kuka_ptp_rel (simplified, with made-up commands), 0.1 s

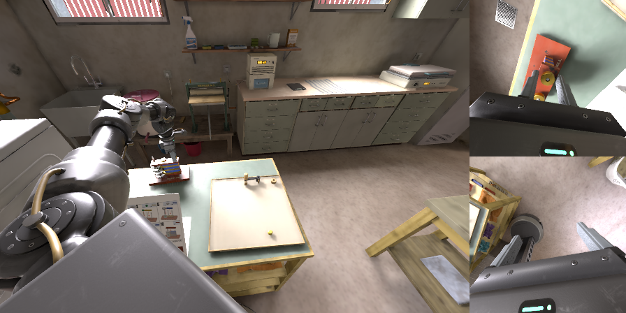R joints -26 135 18 109 -61 32 135, 450 -468 1202, 0 0 -100, 0 -100 0, 110. L joints 91 60 -126 47 -64 24 -135, 474 703 950, 0 0 -100, -60 -80 0, 36. Torso joints 840. Base. Head 35 41. Camera 119 48 1543, 61 43 -66, 57 -82 0

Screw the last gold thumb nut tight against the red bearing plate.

L: PTP_REL {A1 -1.28, A2 0.14, A3 3.15, A4 -1.02, A5 -1.49, A6 -1.40, A7 10.04}
